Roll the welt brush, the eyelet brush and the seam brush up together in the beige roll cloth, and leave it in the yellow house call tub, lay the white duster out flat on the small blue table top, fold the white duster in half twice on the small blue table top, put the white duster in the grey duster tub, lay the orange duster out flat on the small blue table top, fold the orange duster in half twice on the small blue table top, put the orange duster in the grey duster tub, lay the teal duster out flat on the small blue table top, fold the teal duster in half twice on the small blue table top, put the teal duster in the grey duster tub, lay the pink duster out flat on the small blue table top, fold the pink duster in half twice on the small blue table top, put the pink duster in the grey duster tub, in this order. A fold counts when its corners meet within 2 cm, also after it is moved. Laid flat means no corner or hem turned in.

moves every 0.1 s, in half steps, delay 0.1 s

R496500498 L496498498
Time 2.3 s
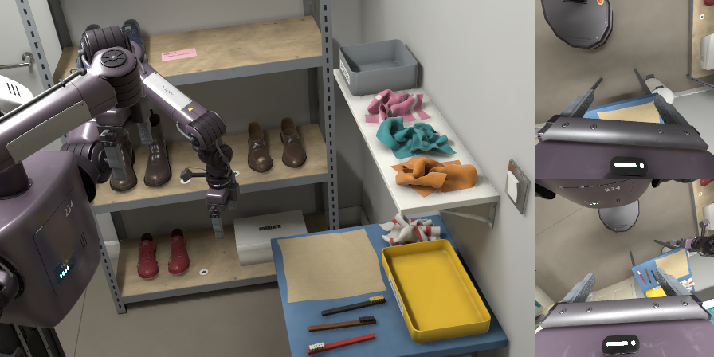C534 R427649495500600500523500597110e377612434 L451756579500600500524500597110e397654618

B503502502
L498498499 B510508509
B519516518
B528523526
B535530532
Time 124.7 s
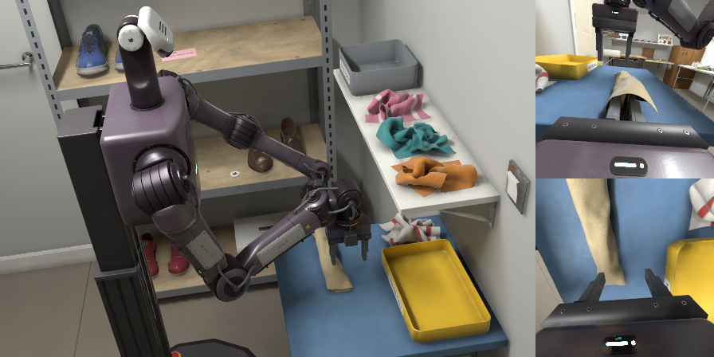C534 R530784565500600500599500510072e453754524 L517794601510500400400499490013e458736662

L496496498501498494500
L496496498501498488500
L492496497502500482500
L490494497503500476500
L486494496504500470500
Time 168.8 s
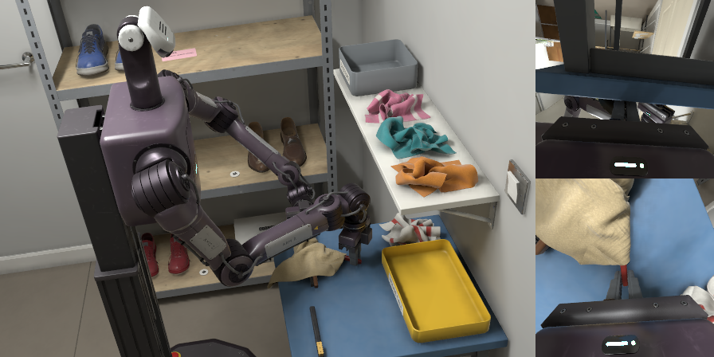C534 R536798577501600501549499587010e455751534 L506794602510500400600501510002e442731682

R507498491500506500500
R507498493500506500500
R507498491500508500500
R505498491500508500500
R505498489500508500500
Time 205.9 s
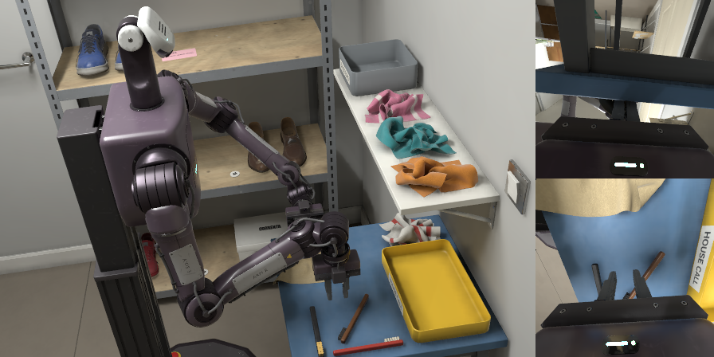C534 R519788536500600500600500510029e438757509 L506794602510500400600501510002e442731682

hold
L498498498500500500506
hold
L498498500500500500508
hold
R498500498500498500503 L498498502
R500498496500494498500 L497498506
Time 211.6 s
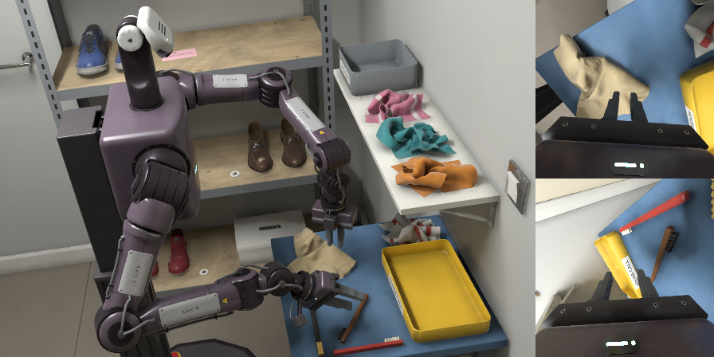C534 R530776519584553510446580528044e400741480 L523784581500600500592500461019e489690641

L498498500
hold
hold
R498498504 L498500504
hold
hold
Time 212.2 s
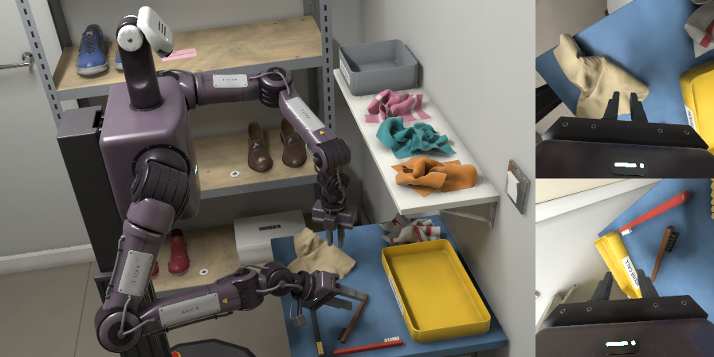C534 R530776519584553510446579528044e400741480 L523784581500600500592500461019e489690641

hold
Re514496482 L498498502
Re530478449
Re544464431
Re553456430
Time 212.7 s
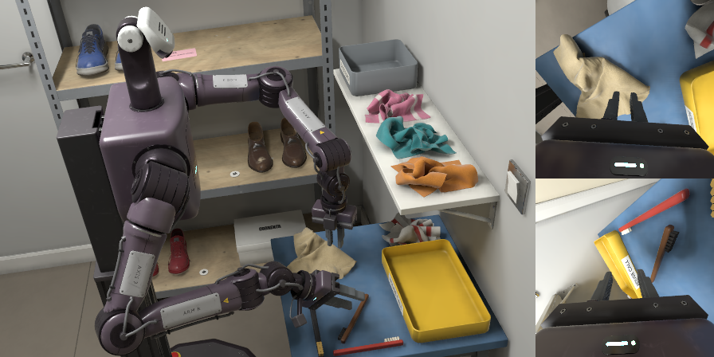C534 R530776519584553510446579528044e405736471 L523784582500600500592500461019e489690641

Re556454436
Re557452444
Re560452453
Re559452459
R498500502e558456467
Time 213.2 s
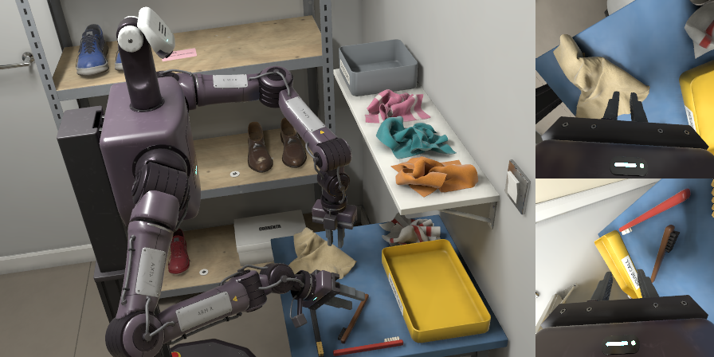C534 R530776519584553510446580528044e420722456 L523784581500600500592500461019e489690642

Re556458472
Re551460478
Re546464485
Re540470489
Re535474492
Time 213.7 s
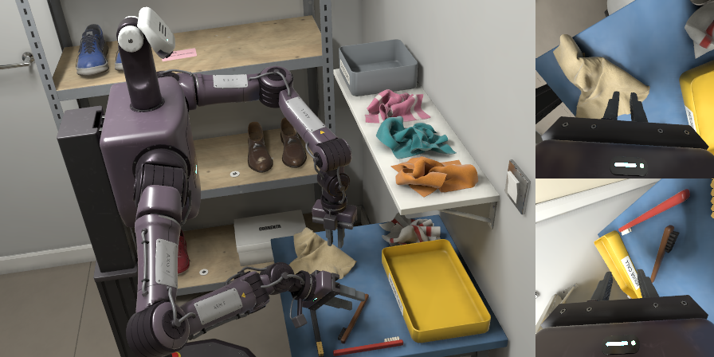C534 R530776519584553510447580528044e433711450 L523784582500600500592500461019e489690642

Re533476494
Re529478495
Re525482497
Re522484499
Re522484499
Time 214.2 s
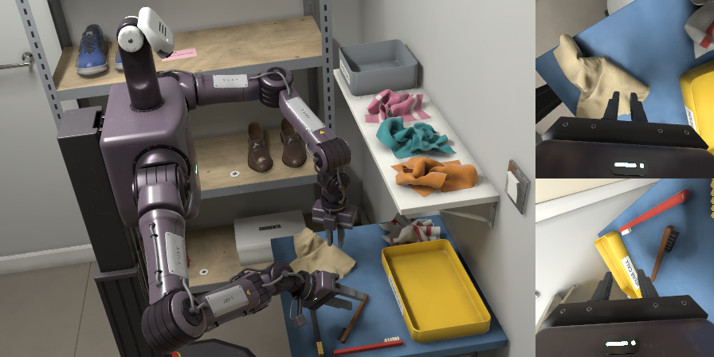C534 R530776519584553510446580528044e441705449 L523784581500600500592500461019e489690642

R498498502e518484498
Re518486500
Re518486500
Re516488500
Re518490502
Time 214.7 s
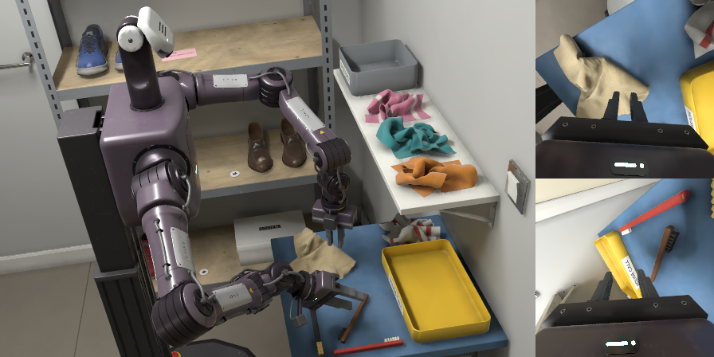C534 R530776519584553510447580528044e446701449 L523784582500600500592500461019e489690642

Re518488502
Re518488502
Re516488502
Re516488502
hold
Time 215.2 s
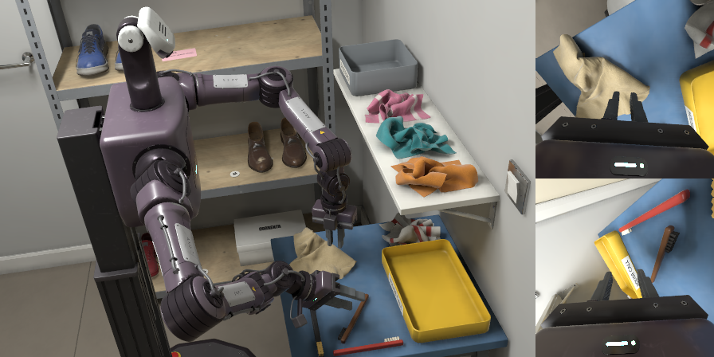C534 R530776519584553510446580528044e450698449 L523784581500600500592500461019e489690642

hold
hold
R496498502498496502500 L498498500e501494494
R494498503494492503500 L498500498500502500500e504490486
R489498507491486507500 L499502494500506500500e502488484
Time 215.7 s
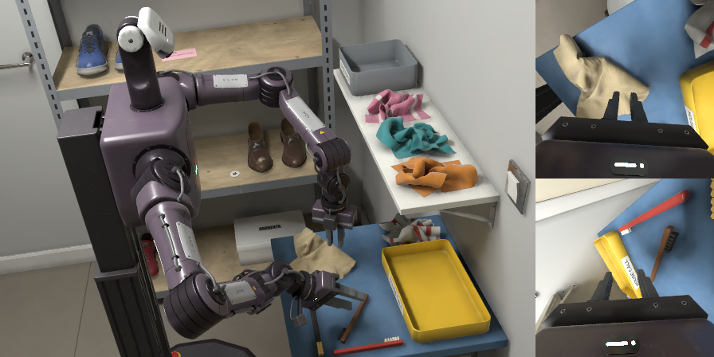C534 R530776519583554511445579526044e449697449 L523784581500600500592500460019e489689641

R487498511489482511500 L501504492500506498500e502490482
R485496510484476512500 L501504490500506498500
R483498510482472512500 L501504490500508500500
R481498510482472514500 L501506488500508500500
R479500510480472514500 L501506488500508500500
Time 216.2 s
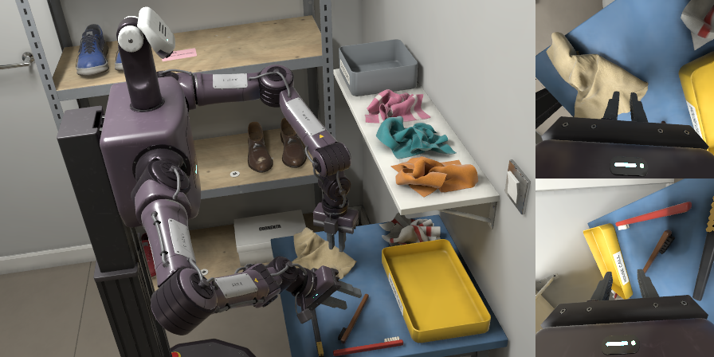C534 R527776522574564520434575503044e445691447 L524785578500600500589500454019e489688636

R481498510480472514500 L501506490500508500500
R481498510482472514500 L501506490500508500500
R479500510482472514500 L501506490500506500500
R478500512482470514500 L501504490500506500500
R478498512482470514500 L499504492500506498500
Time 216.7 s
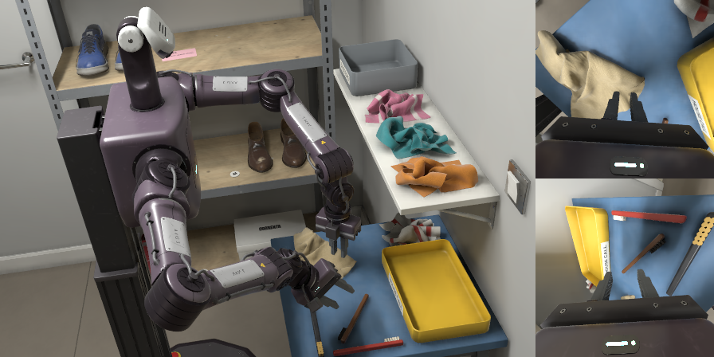C534 R522776524558577526428564471044e445688446 L525788575500600501586501448019e489689632

R479500510482472514500 L501506494498506498500
R477502511482472512500 L499506494
R475502511482470512500 L498506496500504500500
R473504511482470512500 L500506498
R473504511482470512500 L500506498500502500500
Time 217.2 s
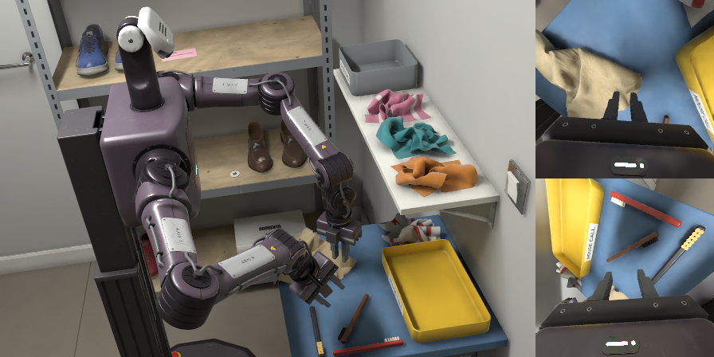C534 R516777526541588526434548442044e450690448 L525789573500600500583500444019e489690630

R472506513482470512500e541500513 L498506498500502500500
R472506515482470512500e544504517 L498506498500504500500
R470506515482470512500e542510519 L500508498
R466508514484470512500e540506519 L498508498
R468508514485470510500e542504521 L498506500500502500500
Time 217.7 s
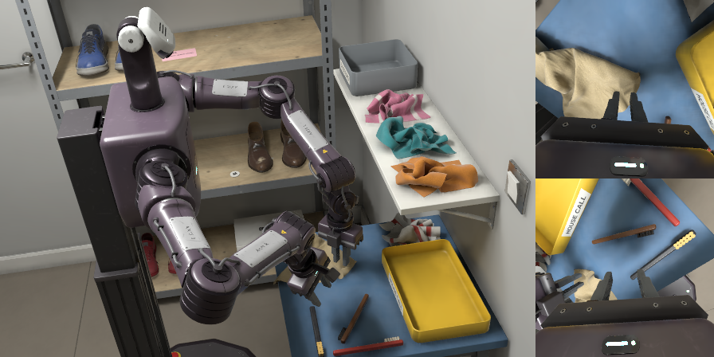C534 R508779530523595520450530419044e461691452 L526792572500600500582500442019e489691627

R468508512483470510500e545510527 L498506500
R468508512482470512500 L498506500500502500500
R468508514484470512500 L498508500
R468508514485470510500 L498508500500502500500
R470508513485470510500 L498506498
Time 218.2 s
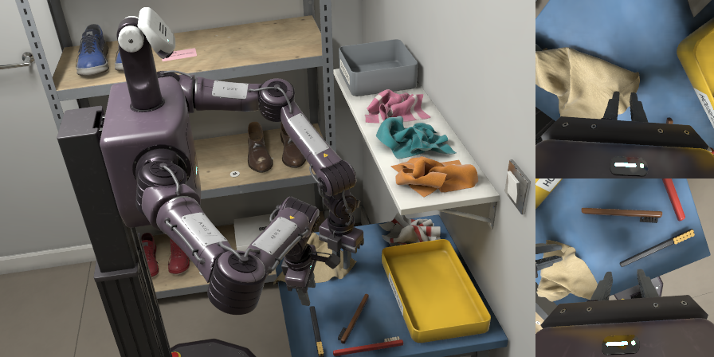C534 R500781533508599510474512404044e472693460 L526794571500600501581501441019e489693626

R473506511485476510500e546498538 L498504498498502498500
R477506509487480509500e542488535 L498504500
R483504508491486505500e529490526 L498502502500502500500
R489502505496490504500e516492514
R494498501e507494507
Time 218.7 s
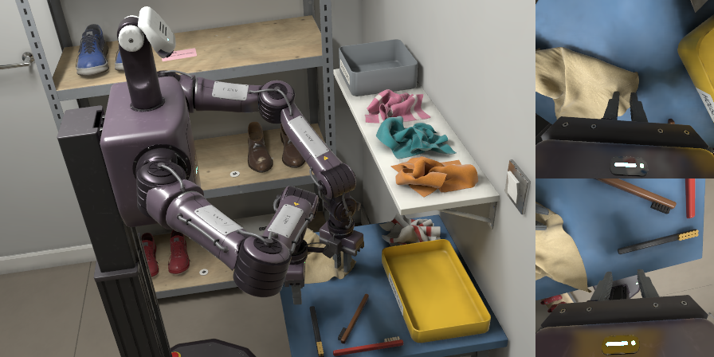C534 R494783535500600500493500400044e481692467 L526796571500600500580500439019e489693625

R496498502 L498498502
hold
hold
hold
hold
hold
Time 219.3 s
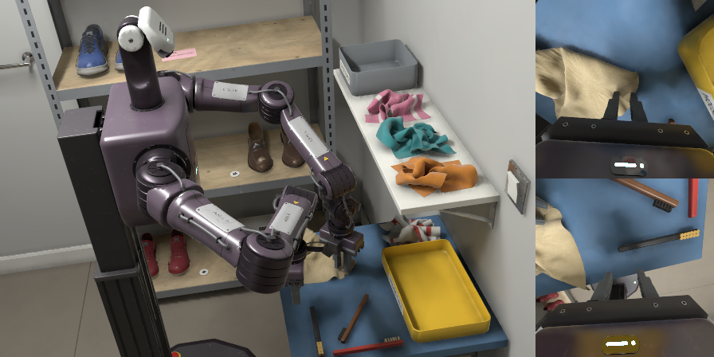C534 R494783535499600500494500400044e481691468 L526796571500600500580500439019e489693625

L498498504
hold
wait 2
L496502500
L496510500
L496514500
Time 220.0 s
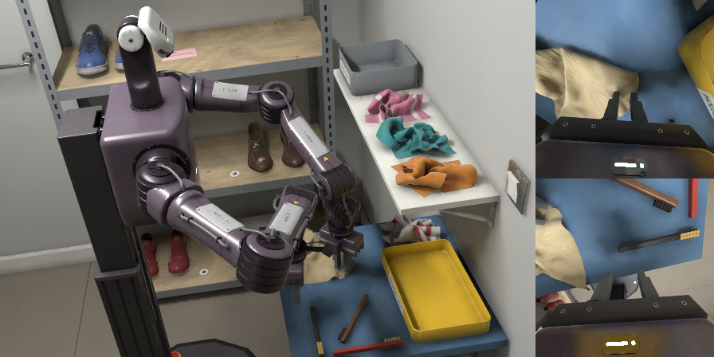C534 R494783535499600500494500400044e481691468 L526797570500600500580500439019e489694625

L498510502
L498504502
hold
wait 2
L498502502500500500494
hold
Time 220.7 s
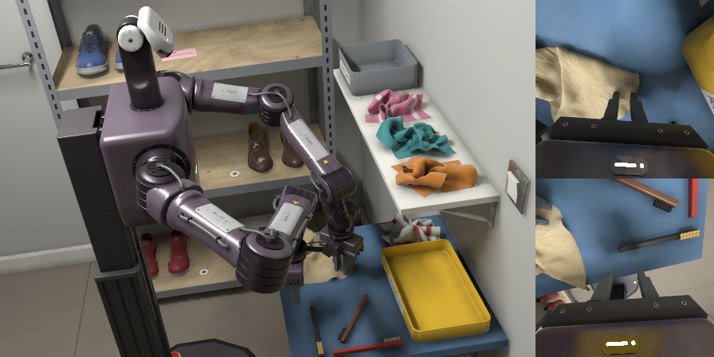C534 R494783535499600500494500400044e481691468 L526798570500600500580500439018e488695624

hold
L498500502
hold
hold
L498502504500500500497
L498502504500500500497
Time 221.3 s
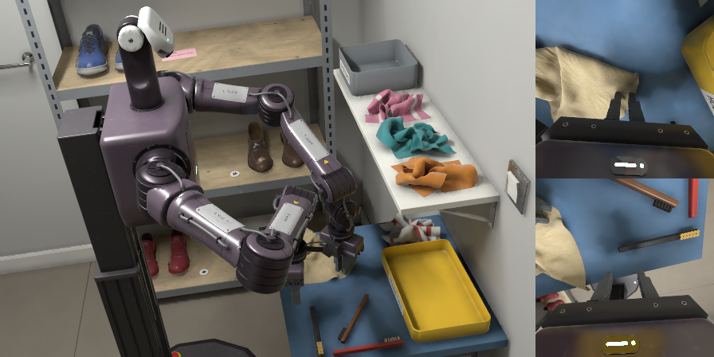C534 R494783535499600500494500400044e481691468 L526798570500600500580500439009e488695624

hold
hold
L496500504500500500497
hold
L498502502500500500504
hold
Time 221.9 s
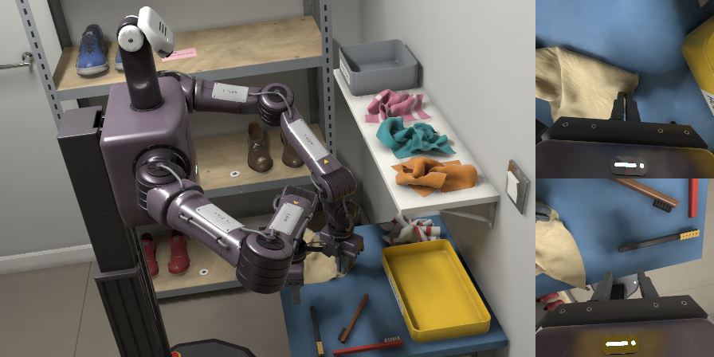C534 R494783535499600500494500400044e481691468 L526798570500600500580500440003e488695624

L498502502500500500495
hold
hold
hold
L496500504
hold
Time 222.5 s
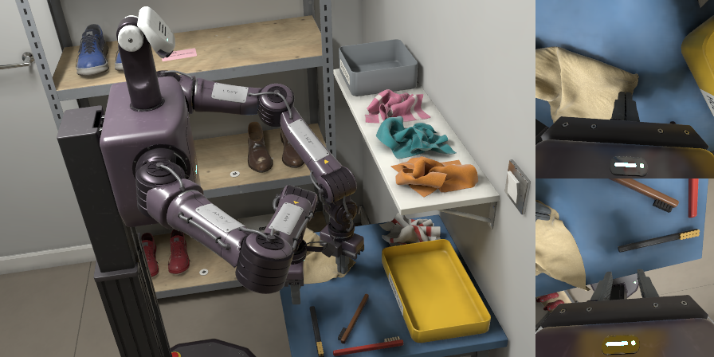C534 R494783535499600500494500400044e481691468 L526798570500600500580500440001e488695625

L498502502
hold
hold
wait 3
L498496504500498500500
L499490506500496500500
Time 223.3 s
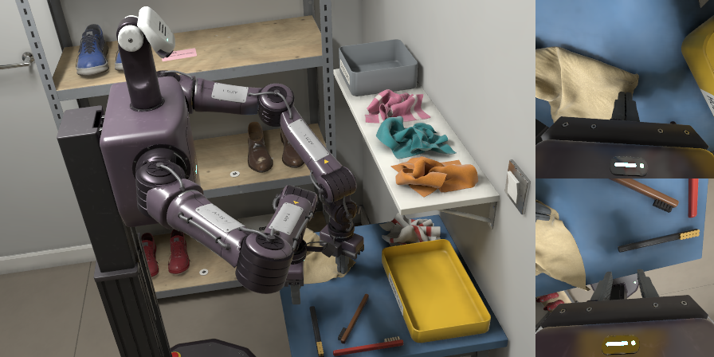C534 R494783535499600500494500400044e481691468 L526798570500600500580500440001e488695625

L501482508500492500500
L503474510500490500500
L502472514500488500500
L500470516500484500500
L499468522500478500500
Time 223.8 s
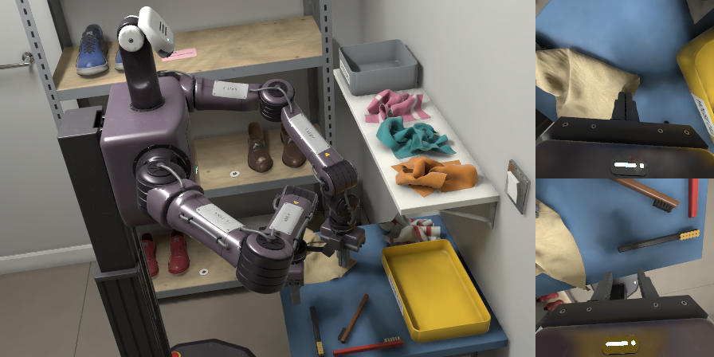C534 R494783535499600500494500400044e481691468 L527793573500600500585500447001e489692629

L499466524500476500500
L497472522500480500500
L498480516500484500500
L497488508
hold
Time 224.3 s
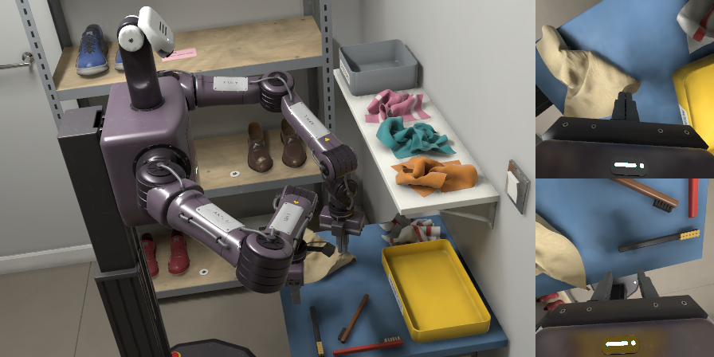C534 R494783535499600500494500400044e481691467 L527786578500600500593500464001e489689635

hold
hold
R489502525500496500503e523490525
R480508552500494500500e546484552
R473512573500492498500e558486575
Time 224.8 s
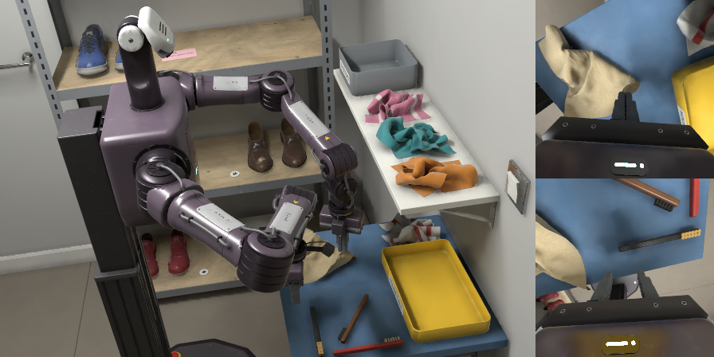C534 R493784539499600500496500400044e486690473 L527785577500600500593500464001e489689635

R468516585500488498500
R465518589500486500500
R464520582500488500500
R473520559500492500500
R484522536500494500500 L498498502
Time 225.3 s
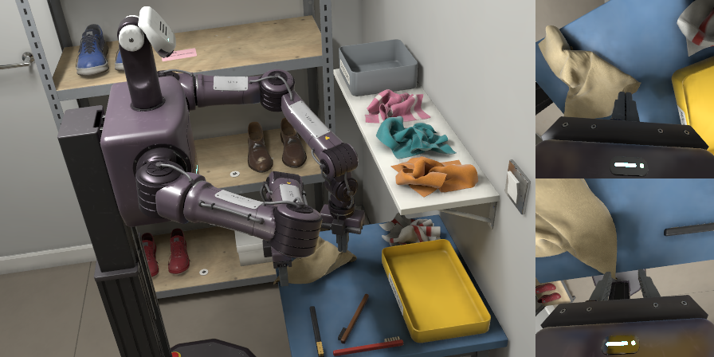C534 R484789561500600500507500400047e498694495 L527785578500600500593500464001e489689634

R492524519500494500500
R493524509
R495522505500498498500
R495520505500496498500
R497516506
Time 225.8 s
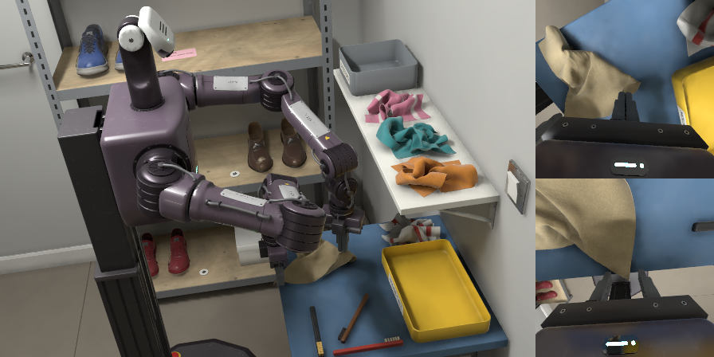C534 R483796565500600499511499401047e498699500 L527785578500600500593500464001e489689634

R498510504
R498504502
hold
hold
R496500498502500502489
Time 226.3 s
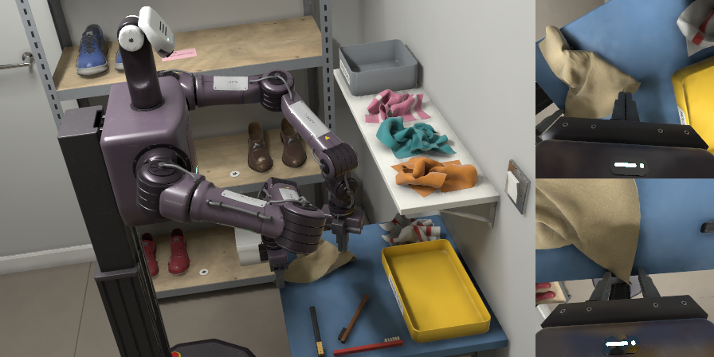C534 R482798565501600500512500401047e498699500 L527785578500600500593500464001e489689634

R494502497502500502479
hold
hold
hold
hold
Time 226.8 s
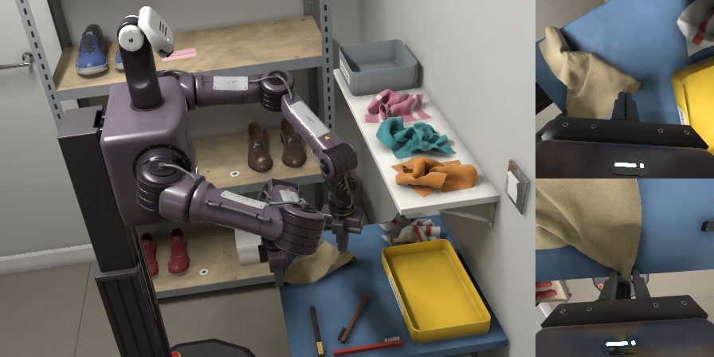C534 R482798565499600500512501401026e498700499 L527785578500600500593500464001e489689634

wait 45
R498500500500500500490
hold
hold
hold
R498500500498500500497
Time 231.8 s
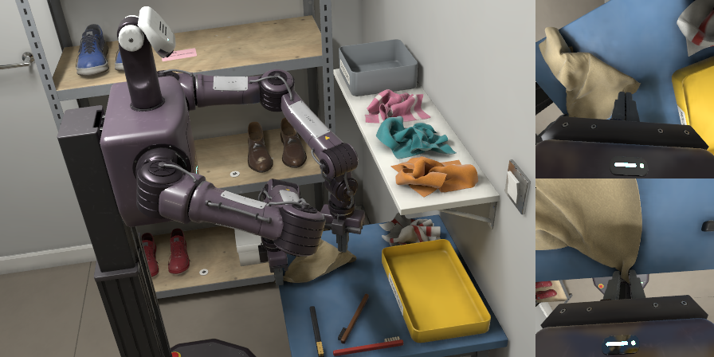C534 R482798565499600501512501401016e498700499 L527785578500600500593500464001e489689634

hold
R498500502500500500500
R498500502500500500494
hold
hold
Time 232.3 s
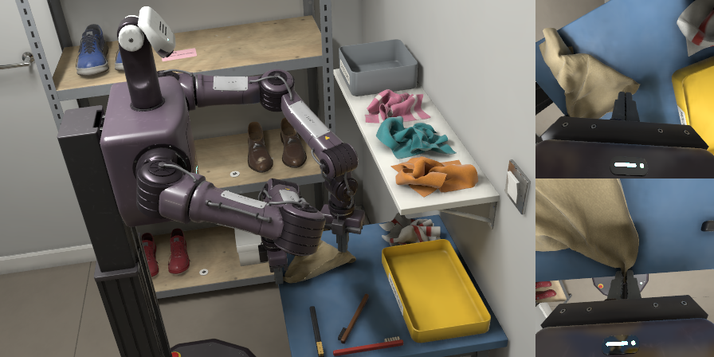C534 R482798565499600500512500401007e498700499 L527785578500600500593500464001e489689634

R498500500
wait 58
R502486496500492500500 L493488507500494500500e502484502
R505470491500482498500 L490474517500490500500e500470516
R508454487500474498500e502460484 L485460524500486500500e498464530
R508444483500468500500 L480454530500482500500e498456536
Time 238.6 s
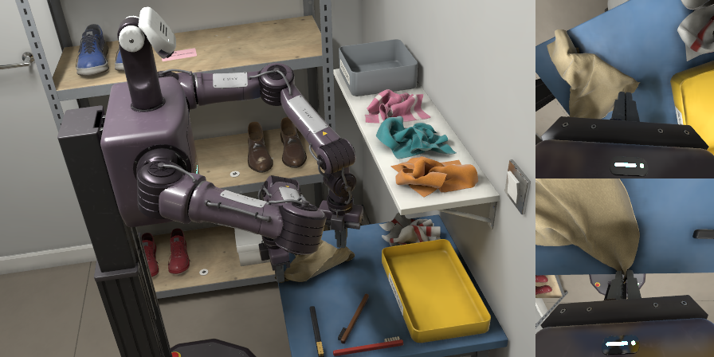C534 R483793563500600500524500403007e498695497 L526781581500600500595500470001e489684639

R508440483500466500500e498444480 L478450532500482500500e494456536
R506442485498466500500e501438488 L476452531500484500500e491462539
R504444486498466500500e497442490 L476454531500486500500e490462535
R499448490500466500500e493456487 L474456533500488500500e488464533
R499452492500468500500e493464487 L472458531500488500500e484456532
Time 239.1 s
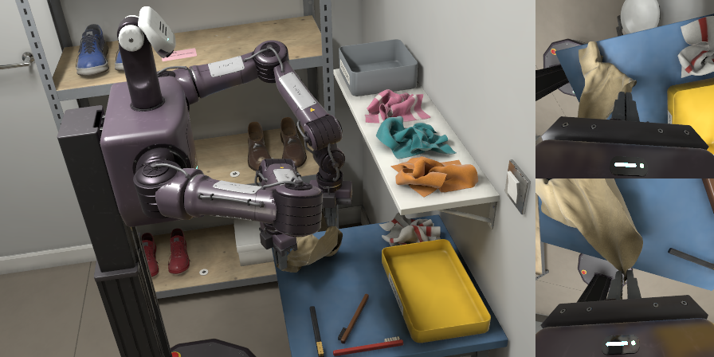C534 R485777559500600500554500416007e498680492 L520768589501600500599499484001e486672650

R499454492500468500500e493456491 L470460531500490502500e482458532
R499456494500468500500e491446495 L468462532500490502500e482470536
R499456494500468500500e491454495 L464462534500490500500e477476540
R498454496498468500500 L464462534500490500500e476464533
R497456494500468500500 L462462532500490500500e474462529
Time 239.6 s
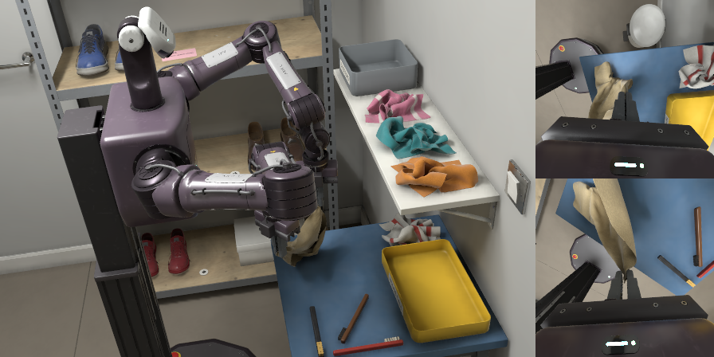C534 R485764557500600500577500437007e495667490 L511757598500600500600500494001e480661660

R499456494500468500500e483462488 L462462528500492500500e474472531
R499456494500470500500e482450496 L461462524500492500500e474480529
R498454496500470500500e481456494 L461462520500492502500e475472523
R498454496500470500500 L462462518500494502500e472464517
R499452494500472500500 L460460513502494500500e474468515
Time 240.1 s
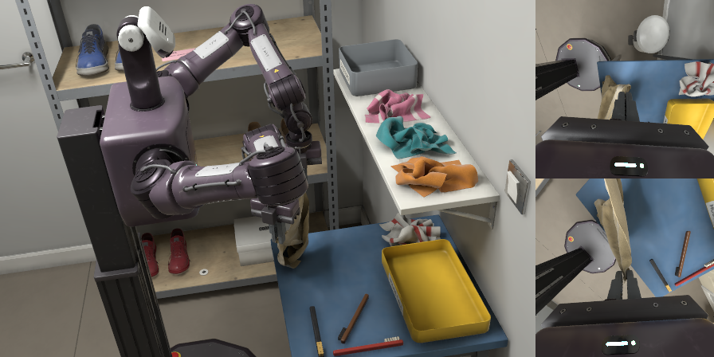C534 R486752555500600501593500462007e489656486 L501747604500600499600500502001e472652668

R497450492498472500500 L459458507502492500500e476474515
R497444494498470500500e471454491 L455454505500492500500e468464512
R496440496500468500500e463448488 L449450506500494500500e462460512
R495436495500468500500e464462484 L445448504500494500500e464468514
R495436493500468502500e468472484 L445450502500494502500e466476514
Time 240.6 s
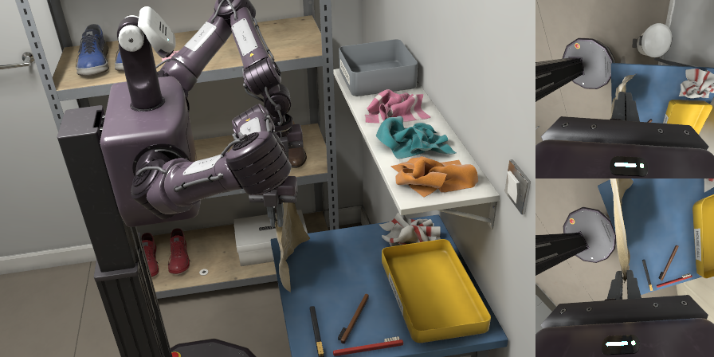C534 R485736553501600500600499491007e481645482 L488734606501600500600499508001e462643673

R495442493500472502500e467468488 L452454500500494502500e463468510
R496450496500476500500e464464494 L460460499e463466506
R496464496500482500500e474474497 L468470500500496500500
R496476498500490500500 L476480501
R498488500500496500500
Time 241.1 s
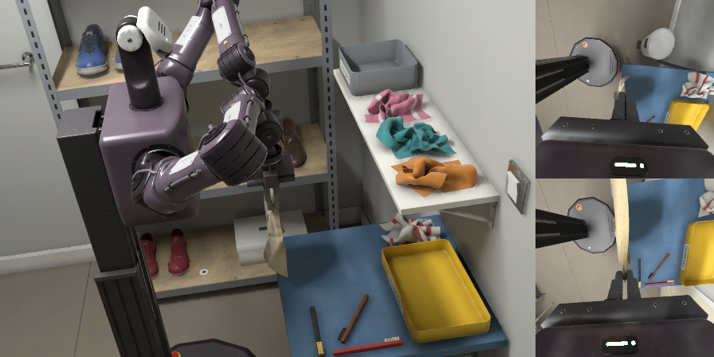C534 R484724552500600501599500511007e473638479 L478724606501600500599499512001e454636675

R500496500
hold
L498498500
hold
hold
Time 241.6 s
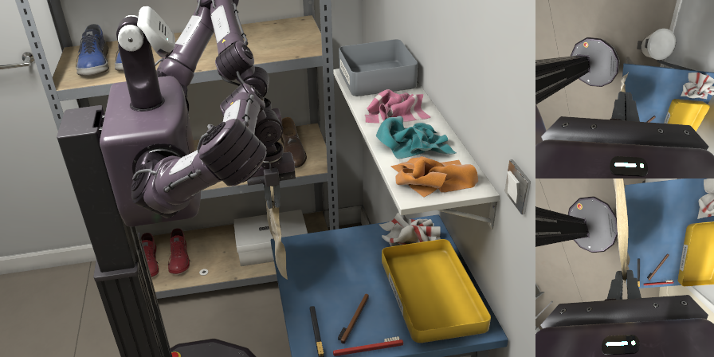C534 R485724552500600501599500512007e473638479 L478724606500600500599500512001e454636675

L496498498
R496500500
hold
hold
R498498500
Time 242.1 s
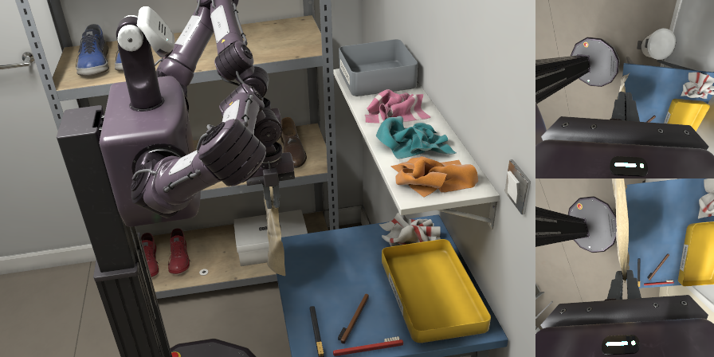C534 R484724552500600501599500512007e473638479 L478724606500600500599500512001e454636675

hold
hold
hold
hold
hold
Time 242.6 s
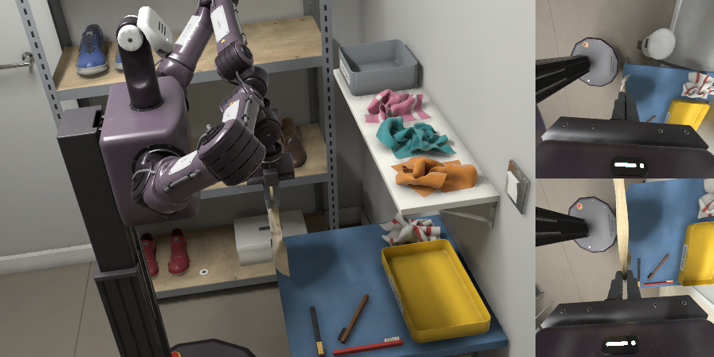C534 R484724552500600501599500512007e473638479 L478724606500600500599500512001e454636675

hold
hold
hold
hold
hold
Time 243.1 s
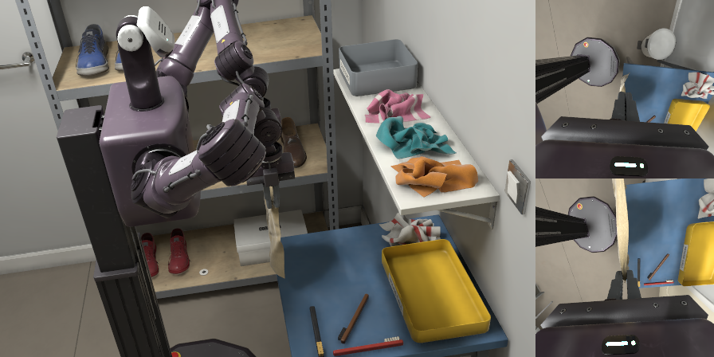C534 R484724552500600501599500512007e473638479 L478724606500600500599500512001e454636675

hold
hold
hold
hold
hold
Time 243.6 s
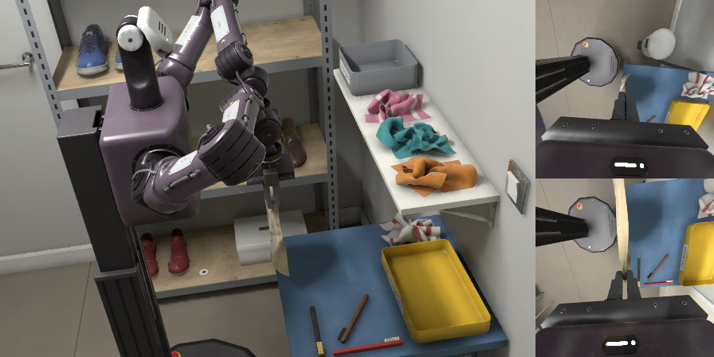C534 R484724552500600500599500512007e473638479 L478724606500600500599500512001e454636675

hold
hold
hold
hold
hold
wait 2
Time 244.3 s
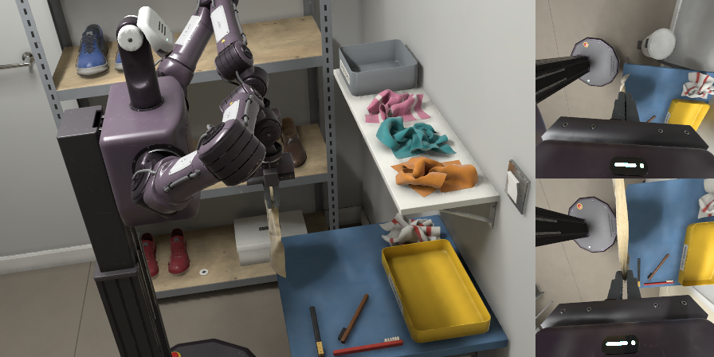C534 R484724552500600500599500512007e473638479 L478724606500600500599500512001e454636675

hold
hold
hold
R475506493497500512500 L474506497498500514500
R451514488495500524500 L450514494497500526500
